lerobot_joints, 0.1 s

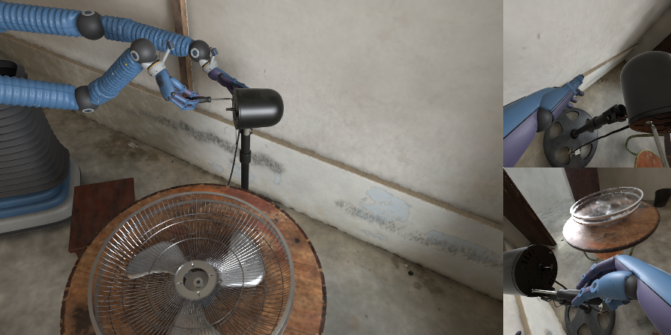R joints 70 -22 28 102 -57 -86 86, 911 -404 842, 81 -3 -59, -27 -90 -33, 16, tips 15 27 144, 23 56 142, 7 62 143, -9 36 58. L joints 106 -14 -92 24 108 -41 71, 1045 -358 763, -11 -87 -49, -88 -15 45, 5, tips 62 -120 84, 26 -137 132, -5 -143 138, -21 -132 135. Torso joints 125. Camera 765 -1476 1616, 23 65 -73, 96 -29 5
{"right_j1.pos": 70.4, "right_j2.pos": -22.2, "right_j3.pos": 28.1, "right_j4.pos": 102.2, "right_j5.pos": -57.2, "right_j6.pos": -86.5, "right_j7.pos": 86.3, "right_grip.pos": 14, "right_thumb_x.pos": 14.6, "right_thumb_y.pos": 27.2, "right_thumb_z.pos": 144.5, "right_index_x.pos": 23.1, "right_index_y.pos": 55.6, "right_index_z.pos": 142.0, "right_middle_x.pos": 6.9, "right_middle_y.pos": 61.6, "right_middle_z.pos": 142.8, "right_ring_x.pos": -8.9, "right_ring_y.pos": 36.0, "right_ring_z.pos": 57.8, "left_j1.pos": 105.8, "left_j2.pos": -14.2, "left_j3.pos": -92.2, "left_j4.pos": 23.6, "left_j5.pos": 108.5, "left_j6.pos": -41.4, "left_j7.pos": 71.1, "left_grip.pos": 4, "left_thumb_x.pos": 61.9, "left_thumb_y.pos": -120.0, "left_thumb_z.pos": 83.7, "left_index_x.pos": 26.4, "left_index_y.pos": -136.5, "left_index_z.pos": 132.4, "left_middle_x.pos": -5.3, "left_middle_y.pos": -143.3, "left_middle_z.pos": 138.0, "left_ring_x.pos": -20.6, "left_ring_y.pos": -132.2, "left_ring_z.pos": 135.2, "t1.pos": 125.1}

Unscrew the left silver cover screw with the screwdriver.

{"right_j1.pos": 67.0, "right_j2.pos": -21.0, "right_j3.pos": 23.6, "right_j4.pos": 102.1, "right_j5.pos": -60.9, "right_j6.pos": -81.7, "right_j7.pos": 85.5, "right_grip.pos": 2, "right_thumb_x.pos": 17.8, "right_thumb_y.pos": 52.3, "right_thumb_z.pos": 142.4, "right_index_x.pos": 22.4, "right_index_y.pos": 47.9, "right_index_z.pos": 139.2, "right_middle_x.pos": 6.0, "right_middle_y.pos": 44.2, "right_middle_z.pos": 134.7, "right_ring_x.pos": -8.9, "right_ring_y.pos": 36.1, "right_ring_z.pos": 57.8, "left_j1.pos": 105.8, "left_j2.pos": -14.3, "left_j3.pos": -92.2, "left_j4.pos": 23.6, "left_j5.pos": 108.5, "left_j6.pos": -41.4, "left_j7.pos": 71.0, "left_grip.pos": 4, "left_thumb_x.pos": 61.5, "left_thumb_y.pos": -120.8, "left_thumb_z.pos": 83.5, "left_index_x.pos": 26.3, "left_index_y.pos": -136.6, "left_index_z.pos": 132.4, "left_middle_x.pos": -4.9, "left_middle_y.pos": -142.9, "left_middle_z.pos": 138.5, "left_ring_x.pos": -20.8, "left_ring_y.pos": -132.8, "left_ring_z.pos": 135.5, "t1.pos": 125.1}
